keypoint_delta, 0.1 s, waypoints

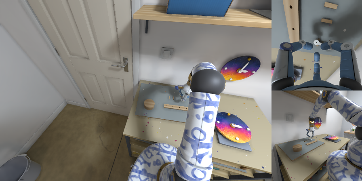R 375 632 495, 1 100 0, 49 0 87, 24, tips 0 -20 132, 17 10 132, -17 10 132. Base. Camera 686, 0 74 67, 100 0 0

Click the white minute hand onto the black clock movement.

R500527500503500503498500496t500503500i498499500m502498500 B500500501
